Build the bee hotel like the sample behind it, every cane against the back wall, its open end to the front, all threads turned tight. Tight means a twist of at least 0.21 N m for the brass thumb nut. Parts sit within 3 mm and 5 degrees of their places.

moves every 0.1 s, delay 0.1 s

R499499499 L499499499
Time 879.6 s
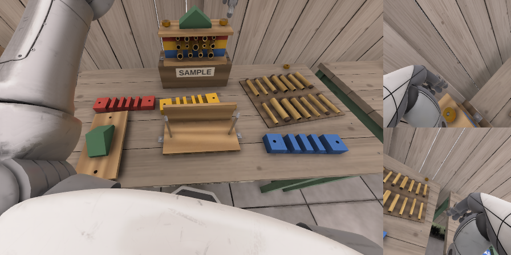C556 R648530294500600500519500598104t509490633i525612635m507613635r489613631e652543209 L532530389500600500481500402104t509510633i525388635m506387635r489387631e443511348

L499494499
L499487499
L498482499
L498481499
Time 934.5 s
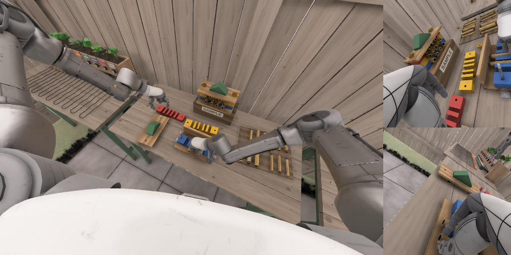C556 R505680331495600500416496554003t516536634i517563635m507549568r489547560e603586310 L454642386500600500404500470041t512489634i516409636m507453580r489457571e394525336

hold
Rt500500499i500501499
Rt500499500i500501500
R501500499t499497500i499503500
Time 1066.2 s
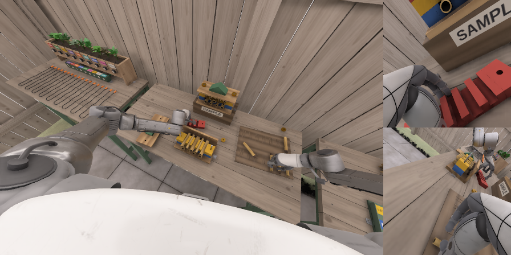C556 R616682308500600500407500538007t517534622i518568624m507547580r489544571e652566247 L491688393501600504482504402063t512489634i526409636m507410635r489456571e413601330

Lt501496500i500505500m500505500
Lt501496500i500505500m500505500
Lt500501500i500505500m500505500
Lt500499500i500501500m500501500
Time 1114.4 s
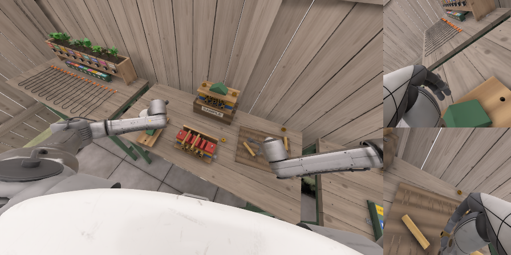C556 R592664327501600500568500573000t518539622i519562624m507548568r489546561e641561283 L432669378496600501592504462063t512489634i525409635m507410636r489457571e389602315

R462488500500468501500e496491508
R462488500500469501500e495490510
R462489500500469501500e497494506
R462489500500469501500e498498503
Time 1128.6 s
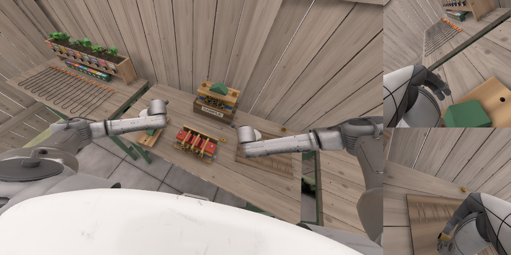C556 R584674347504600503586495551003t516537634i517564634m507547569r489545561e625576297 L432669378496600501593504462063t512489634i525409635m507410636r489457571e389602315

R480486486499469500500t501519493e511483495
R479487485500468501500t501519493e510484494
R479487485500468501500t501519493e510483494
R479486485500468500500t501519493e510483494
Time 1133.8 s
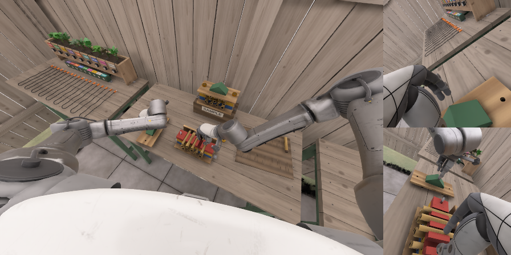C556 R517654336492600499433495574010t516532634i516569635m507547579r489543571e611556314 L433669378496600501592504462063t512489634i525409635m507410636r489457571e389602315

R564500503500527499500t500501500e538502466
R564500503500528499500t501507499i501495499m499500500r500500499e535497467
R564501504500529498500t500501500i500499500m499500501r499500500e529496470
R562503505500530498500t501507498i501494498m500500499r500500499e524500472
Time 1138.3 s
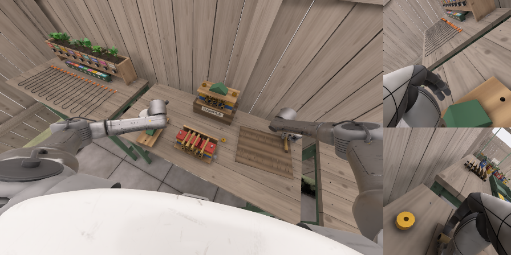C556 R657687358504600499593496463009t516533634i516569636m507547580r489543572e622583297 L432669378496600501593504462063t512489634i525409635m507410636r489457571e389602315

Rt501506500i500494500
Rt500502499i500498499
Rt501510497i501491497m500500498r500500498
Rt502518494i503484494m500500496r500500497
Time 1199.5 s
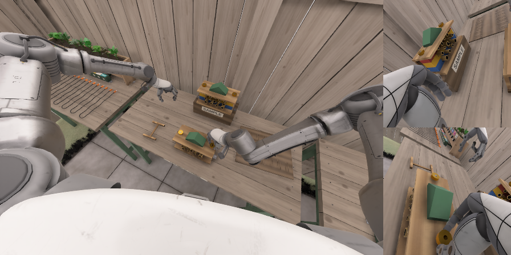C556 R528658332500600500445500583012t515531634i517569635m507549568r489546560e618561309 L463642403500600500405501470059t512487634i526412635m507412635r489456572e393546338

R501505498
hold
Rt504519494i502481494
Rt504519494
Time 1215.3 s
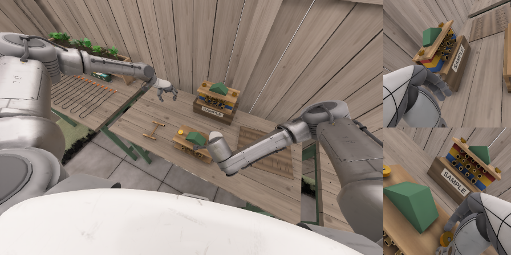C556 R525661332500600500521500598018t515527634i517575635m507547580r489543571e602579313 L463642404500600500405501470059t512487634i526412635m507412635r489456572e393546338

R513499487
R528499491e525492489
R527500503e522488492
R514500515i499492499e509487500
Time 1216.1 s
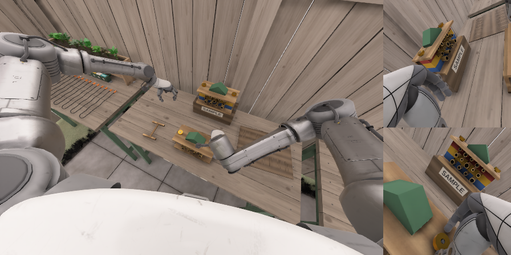C556 R527661334500600499521500598022t514522635i516574635m507547580r489543571e603578313 L463642404500600500405500470059t512487634i526412635m507412635r489456572e392546339

R511500480e510503493
R527500487t500501500e524495489
R528500502e522488492
R514500514i499493499
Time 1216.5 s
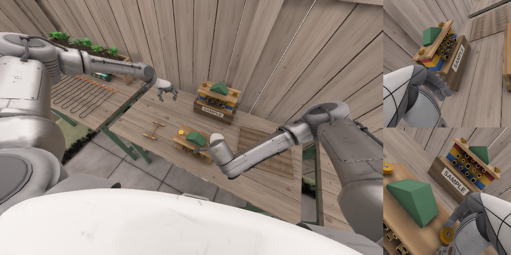C556 R529660329501600500521500598020t515527634i517580636m507547580r489543571e606579311 L463643403501600500405501470059t512487634i526412635m507412635r489456572e394546338

R490499517
R473499510i500499500e477504512
R475499495e479507509
R488499483t501505499i500501500e491508502
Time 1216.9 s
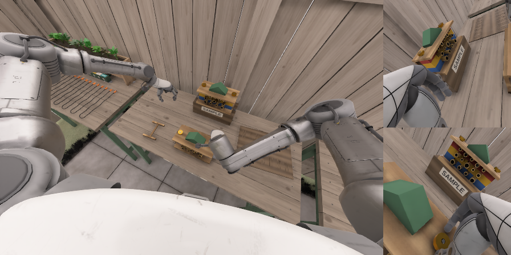C556 R527661334500600499521501598022t514522635i516574635m507547580r489543571e603578313 L463642404500600500405500470059t512487634i526412635m507412635r489456572e392546339

R511500480e509503494
R527499487e524495489
R528500503e523489491
R514500515i500493499e510489498
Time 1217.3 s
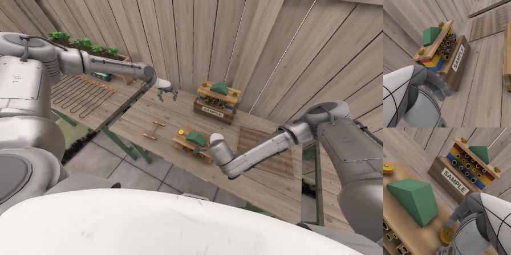C556 R529660329501600500521500598020t515527634i516581636m507547580r489543571e606579311 L463643403501600500405501470059t512487634i526412635m507412635r489456572e394546338

R490499517e490496508
R473499510i500499500e477503513
R474499495e479508509
R487499483t501509498i501495499e489509502
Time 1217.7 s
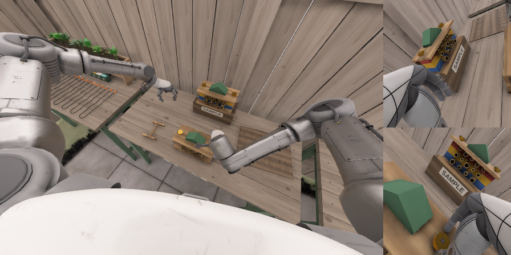C556 R527661334500600499521500598023t514522635i516574635m507547580r489543571e603577314 L463642404500600500405500470059t512487634i526412635m507412635r489456572e392546339

R511500480t501514497i502487497m500500497r500500497e510503493
R528499487t500500501i500501500m499500500r500501500e524495488
R529500502t499496501r500500501e523489491
R516501512i499496500m500500502r500500502e511490498
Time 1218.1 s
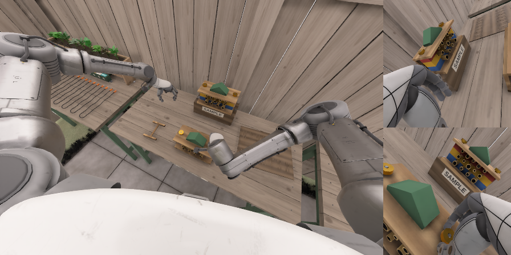C557 R529661329500600501521499598012t516534633i518578636m507547578r489543570e606579311 L463643403501600500405501470059t512487634i526412635m507412635r489456572e394546338

R492499516i499498500e490496508
R474499511e477502513
R475499501
R488499493t501506500
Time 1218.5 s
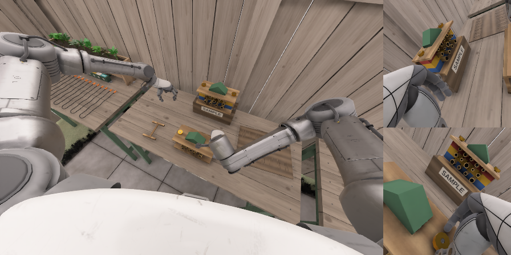C556 R527661335500600500521500598023t514522635i516574635m507547580r489543572e603577314 L463642404500600500405500470059t512487634i526412635m507412635r489456572e392546339

R505500490
R514499492t500501500
R513499495
hold
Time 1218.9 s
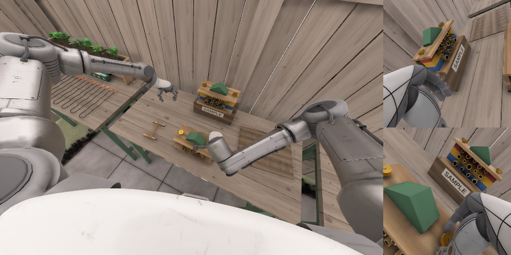C556 R527661332501600500521500598017t515527634i516574635m507547580r489543572e604579313 L463643403501600500405501470059t512487634i526412635m507412635r489456572e393546338

hold
hold
hold
R501499498500493500500e504492501
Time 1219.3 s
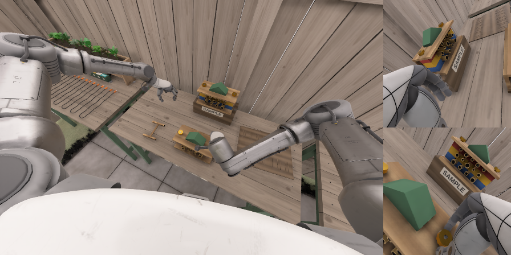C556 R528661332500600500521500598017t515527634i516574636m507547580r489543572e605578312 L463642404500600500405501470059t512487634i526412635m507412635r489456572e393546338

R501499498500484500500t500499500i500501500
R502499499500476501500e514478499
R501500499500470501500
R501500499500464501500e518470497
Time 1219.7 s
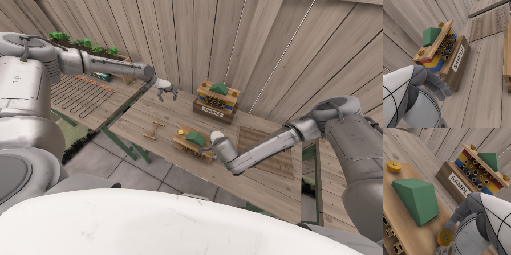C556 R528661331501600500502500600018t515527634i516575636m507547580r489543572e607573313 L463642404500600500405501470059t512487634i526412635m507412635r489456572e393546338

R501500499500460501500
R501500498500461500500
R501500498499465500500e510476498
R501500498499472501500
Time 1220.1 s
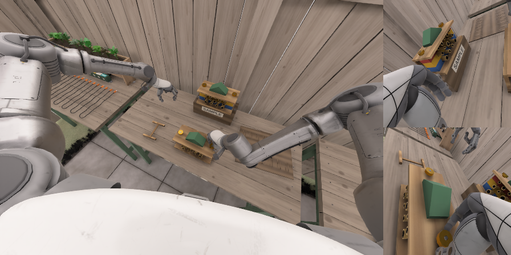C556 R528661332501600501451500587019t515526634i516575635m507547580r489543572e614562311 L463642404500600500405501470059t512487634i526412635m507412635r489456572e393546338

R501500499499479501500t500502500i500498500
R501500499499488501500t501505500i500495500
hold
Rt501504500i501494500
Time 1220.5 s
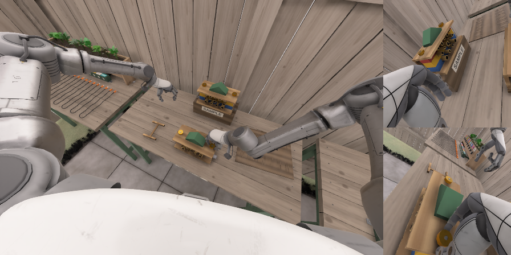C556 R528661332500600500426500567017t515528634i516575636m507547580r489543572e616557311 L463642403500600500405501470059t512487634i526412635m507412635r489456572e393546338

Rt500499500i501494500
Ri501494500
Rt501509498i501490497r500500499
Rt503526492i504475490m500500497r500500497
Rt505540483i507462481
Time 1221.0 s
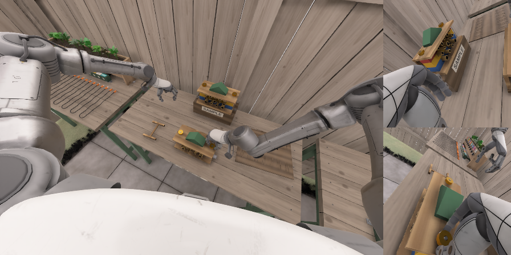C556 R528660332500600500426500567013t515529634i517570636m507547580r489543571e617556310 L463642403500600500405501470059t512487634i526412635m507412635r489456572e393546338

R501500498t505543480i508459478m500500496r500500497
Rt505542480m500500497r500500497
Rt505542480i508459478m500500497r500500497
Rt505541480m500500497r500500497
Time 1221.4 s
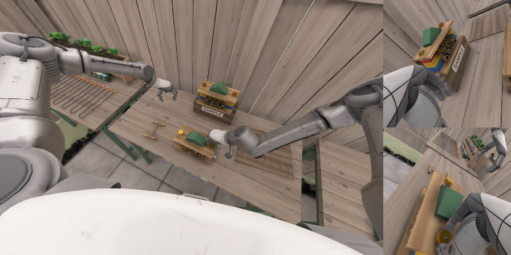C556 R528661331500600500426500567010t516532634i517569635m507547576r489544568e617557310 L463642403500600500405501470059t512487634i526412635m507412635r489456572e393546338

Rt505541480m500500497r500501497
Rt505541480m500500497r500501497
R500500498500501499500t505541480m500500497r500501497
R500500499500508499500t505541480m500500497r500501497e496501503
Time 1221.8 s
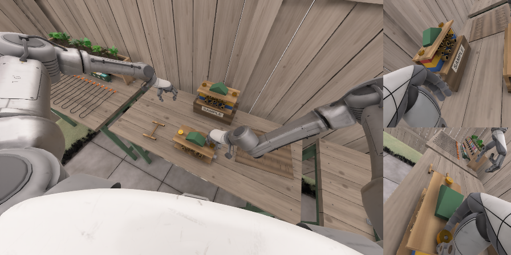C556 R528661331500600500426500567010t516532634i517569635m507547573r489544564e617557310 L463642403500600500405501470059t512487634i526412635m507412635r489456572e393546338

R500500499500516500500t505541480m500500497
R500500499500521500500t505541480m500501497r500501498e497511501
R501500498500522500500t505542480r500502499
R500500499501521500500t505541480m500501499e492513503
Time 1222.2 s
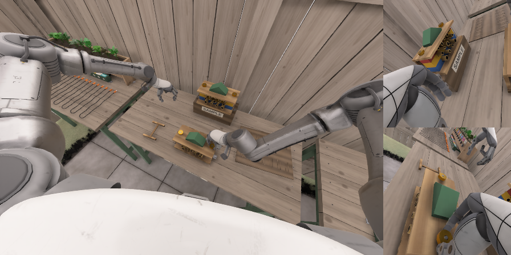C556 R528661332500600500439500579010t516532634i517569635m507547569r489545561e616559311 L463643403500600500405501470059t512487634i526412635m507412635r489456572e393546338

R500500499501520499500t505541480
R500500498500514499500t505542480
Rt505542480
Rt505541480
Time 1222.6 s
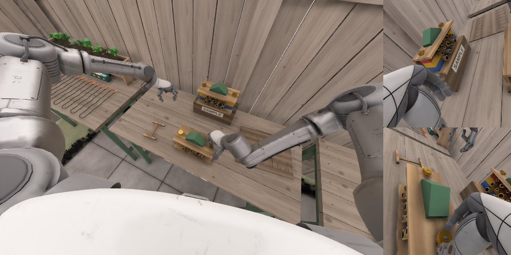C556 R528661332500600500461500592010t516532634i518569635m507548568r489547560e613564311 L463643403500600500405501470059t512487634i526412635m507412635r489456572e393546338

Rt505542480
R501500498500502500500t505542480
R501500499500509500500t505542480
R500500499500517500500t505541480
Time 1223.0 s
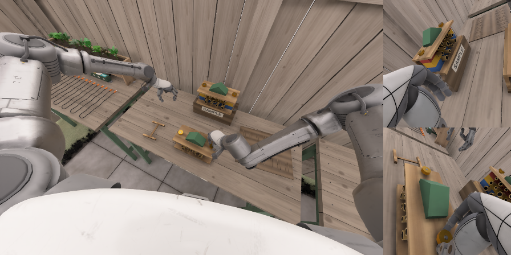C556 R528661331500600500463500593010t516532634i518569635m507548568r489547560e613564311 L463643403500600500405501470059t512487634i526412635m507412635r489456572e393546338

R500500499500522500500t505542480e490516503
R501500499500521500500t505542480
R501500499500514499500t506542480
Rt506542480
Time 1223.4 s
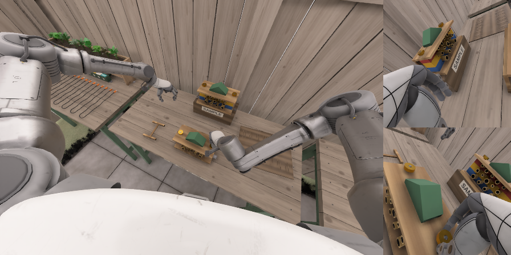C556 R528661332499600500488500599011t516532634i518569635m507548568r489547560e611570312 L463642404500600500405501470059t512487634i526412635m507412635r489456572e393546338

Rt506542480
Rt506542480i507459479
R501500499501503500500t506542480
R501500499500510500500t506542480
R501500499500518500500t506542480e490513502
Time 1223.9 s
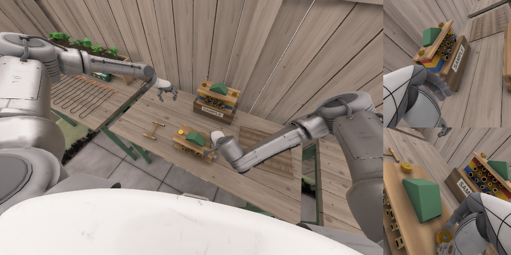C556 R528661332500600500490500600011t516532634i518569635m507548568r489547560e610571312 L463642404500600500405501470059t512487634i526412635m507412635r489456572e393546338

R501500499500522500500t506542480
R501500499500521500500t506542480
R501500499500514500500t506542480
Rt506542479
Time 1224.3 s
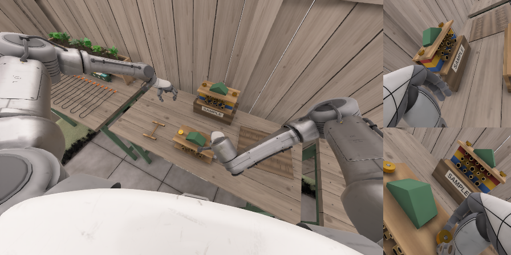C556 R528661332500600500516500599011t515532634i518569635m507548568r489547560e606577312 L463642404501600500405501470059t512487634i526412635m507412635r489456572e393546338

Rt506542479
Rt506542479
R501500499500503499500t506543479
R501500499500509499500t506543479i507460479e493505502
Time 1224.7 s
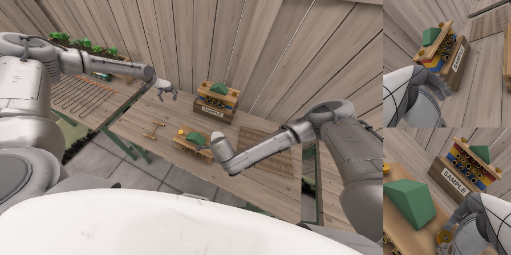C556 R528661332500600500519500598011t515532634i518569635m507548568r489547560e605578312 L463642404500600500405501470059t512487634i526412635m507412635r489456572e393546338

R501500499500515500500t506543479
R501500499500519500500t507543479
R502500498500519500500t507543479e489513500
R505500497500512499500t506541480i507460479
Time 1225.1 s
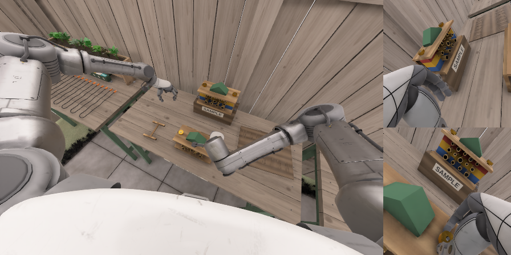C556 R528661332500600500538500593009t516533634i517568635m507548568r489547560e603582312 L463643403501600500405501470059t512487634i526412635m507412635r489456572e394546338

Rt506541480
Rt506540480
Rt506540480
R502499498500500500500t506540480
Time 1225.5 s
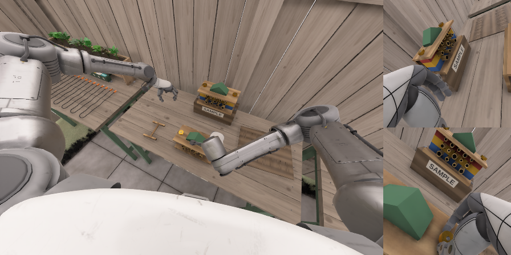C556 R528661332500600500544500590009t516534633i518568635m507548568r489547560e601584312 L463643403501600500405501470059t512487634i526412635m507412635r489456572e394546338

Rt506540480
R502499498t506540480
Rt506540480
R501499499500500500500t506540480
Rt506540480
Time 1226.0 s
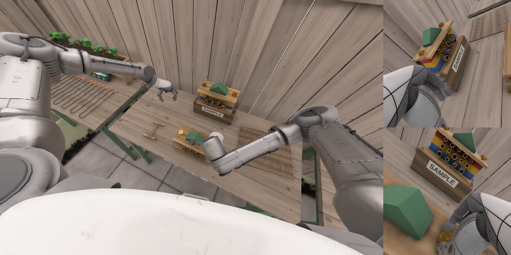C556 R527661332499600500544500590008t516534633i518568635m507548568r489547560e600584312 L463643403501600500405501470059t512487634i526412635m507412635r489456572e393546338

Rt506540480
Rt506540480
R501499499t506540480
Rt506540480
Rt506540480
Rt506540480
Rt506540480
Rt503524491i503477491
Rt500502500i500498500
Rt500499500i500501500
hold
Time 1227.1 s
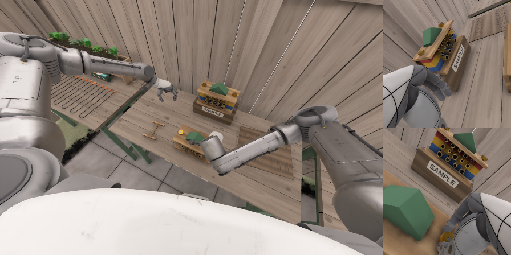C556 R526661332499600500544500590009t516533634i517568635m507548568r489547560e600584313 L463643403501600500405501470059t512487634i526412635m507412635r489456572e393546338

Rt500500499i500500499
Ri500501500
Rt499497499i500504500
Rt499493500i500507500m500499505r500498505
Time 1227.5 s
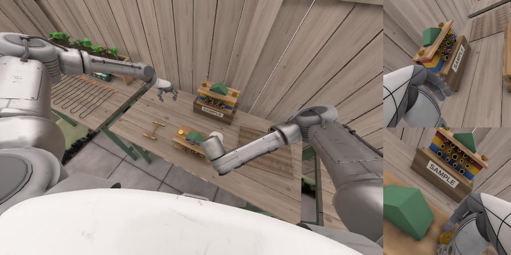C556 R526661332499600500544500590012t515531633i517570635m507548568r489547560e599584313 L463643403501600500405501470059t512487634i526412635m507412635r489456572e393546338

Ri499508500m500498508r500497507
Rt499497501i499504500m499499509r500497507
Ri499500500m499500507r500499506
Rm500501505r500499504
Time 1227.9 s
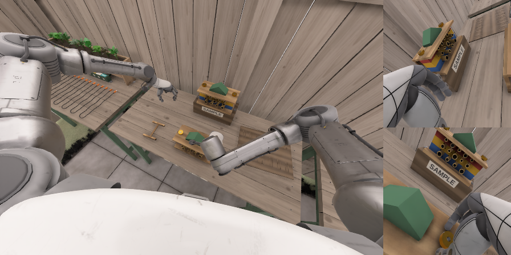C556 R526661332499600500544500590021t514525634i517578635m507547576r489544567e599584313 L463643404500600500405501470059t512487634i526412635m507412635r489456572e393546338

Ri500498500r500500503
hold
Rr500500501
hold
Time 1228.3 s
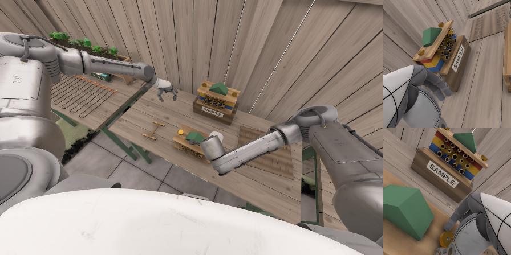C556 R526661332499600500544500590020t514525634i517576635m507547580r489544571e599584313 L463643404500600500405501470059t512487634i526412635m507412635r489456572e393546338

hold
hold
hold
hold
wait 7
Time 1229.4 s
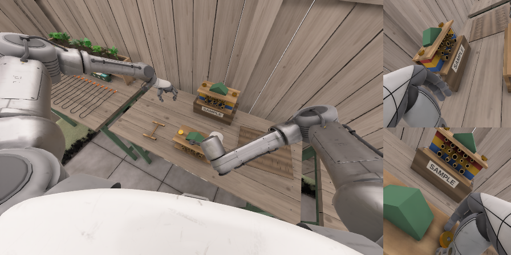C556 R526661332499600500544500590020t514525634i517576635m507547580r489543571e599584313 L463643404500600500405501470059t512487634i526412635m507412635r489456572e393546338

hold
hold
hold
hold
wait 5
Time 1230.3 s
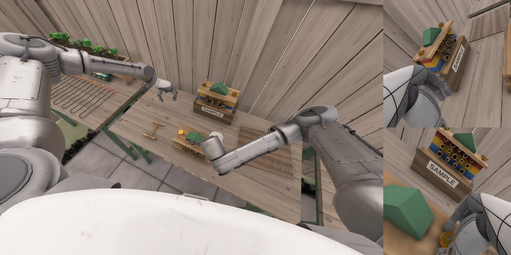C556 R526661332499600500544500590020t514525634i517576635m507547580r489543571e599584313 L463643404500600500405501470059t512487634i526412635m507412635r489456572e393546338

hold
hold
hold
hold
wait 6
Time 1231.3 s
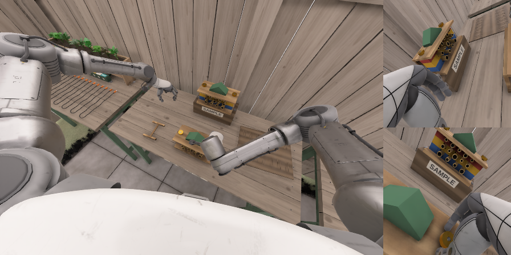C556 R526661332499600500544500590020t514525634i517576635m507547580r489543571e599584313 L463643404500600500405501470059t512487634i526412635m507412635r489456572e393546338

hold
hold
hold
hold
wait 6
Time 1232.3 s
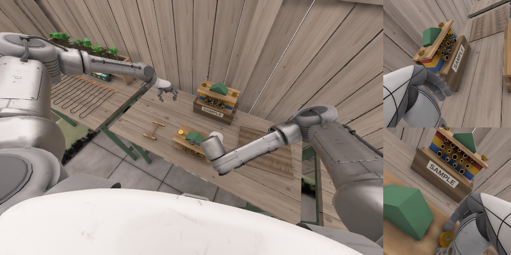C556 R526661332499600500544500590020t514525634i517576635m507547580r489543571e599584313 L463643404500600500405501470059t512487634i526412635m507412635r489456572e393546338

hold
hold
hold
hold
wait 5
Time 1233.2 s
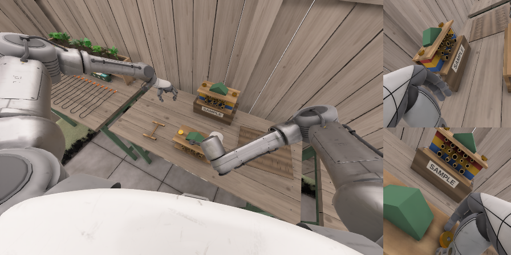C556 R526661332499600500544500590020t514525634i517576635m507547580r489543571e599584313 L463643404500600500405501470059t512487634i526412635m507412635r489456572e393546338

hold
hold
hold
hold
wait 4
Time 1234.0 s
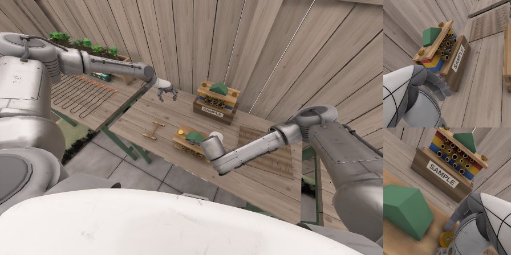C556 R526661332499600500544500590020t514525634i517576635m507547580r489543571e599584313 L463643404500600500405501470059t512487634i526412635m507412635r489456572e393546338

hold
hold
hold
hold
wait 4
